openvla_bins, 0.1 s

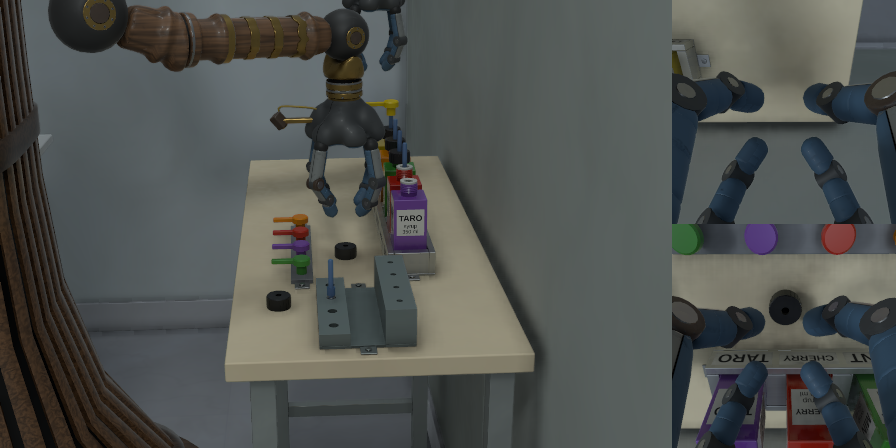R 16 -38 1753, 2 94 34, 68 -26 69, 49, tips 0 -34 179, 34 0 179, 0 35 179, -35 0 179. L 78 -341 2163, 1 94 34, -73 -22 64, 50, tips 0 35 178, 35 0 178, 0 -35 178, -35 1 178. Base. Camera 656, -1 -94 -34

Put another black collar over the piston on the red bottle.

128 136 131 128 128 128 65 128 128 128 128 128 128 128 128 128 128 128 128 128 128 128 128 128 128 65 128 128 128 128 128 128 128 128 128 128 128 128 128 128 128
